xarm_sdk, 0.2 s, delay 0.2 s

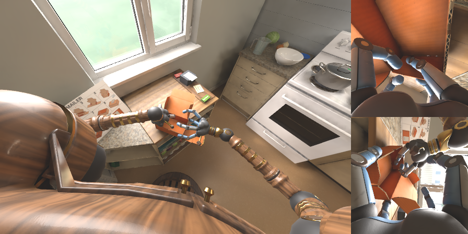R 500 93 131, 9 99 -10, 71 1 71, 150, tips 0 -100 178, 72 0 179, 0 69 179, -106 6 177. L 540 263 42, 45 11 -88, -81 -36 -46, 15, tips 0 0 178, 34 0 132, 0 -35 132, -37 -1 134. Base. Camera 102 21 816, 52 16 -84, 30 -96 0
right.set_servo_cartesian([500.4, 93.1, 130.9, 98.4, -44.5, 168.8])
right.set_gripper_position(653)
right.move_thumb(0.0, -100.4, 177.7)
right.move_index(71.9, -0.3, 178.8)
right.move_middle(0.0, 69.2, 178.8)
right.move_ring(-106.2, 5.7, 176.8)
left.set_servo_cartesian([539.8, 263.1, 42.2, -152.5, -4.5, -68.3])
left.set_gripper_position(65)
left.move_thumb(0.0, -0.1, 178.3)
left.move_index(34.4, -0.3, 132.0)
left.move_middle(0.0, -34.6, 131.8)
left.move_ring(-37.3, -0.7, 134.0)
base.move(0.0, 0.0, 0.0)

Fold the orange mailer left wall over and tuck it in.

right.set_servo_cartesian([499.8, 93.4, 131.4, 98.2, -44.6, 168.9])
right.set_gripper_position(635)
right.move_thumb(0.0, -95.9, 179.4)
right.move_index(72.3, -0.3, 178.8)
right.move_middle(0.5, 68.5, 178.7)
right.move_ring(-98.0, 0.7, 179.2)
left.set_servo_cartesian([538.6, 263.1, 32.8, -153.2, -5.3, -68.5])
left.set_gripper_position(67)
left.move_thumb(0.0, 0.5, 179.2)
left.move_index(34.4, -0.4, 131.9)
left.move_middle(0.1, -34.8, 132.2)
left.move_ring(-32.0, 0.5, 130.6)
